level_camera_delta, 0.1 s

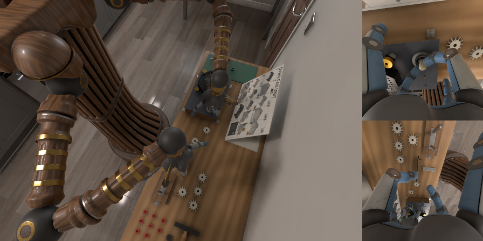R -34 801 168, 0 100 0, -49 0 87, 40, tips 0 -30 179, 144 0 159, 0 30 179, -146 0 157. L 162 980 515, 0 100 0, 30 0 -95, 12, tips 0 15 162, 115 0 177, 0 -17 162, -115 0 177. Base. Camera 1938, -2 91 41, 100 2 0

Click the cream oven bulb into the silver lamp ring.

R500500500500500500499t500500500i502500498m500500500r500500500 L500500500500500500503t500502499i500500500m500498499r500500500 B500500500
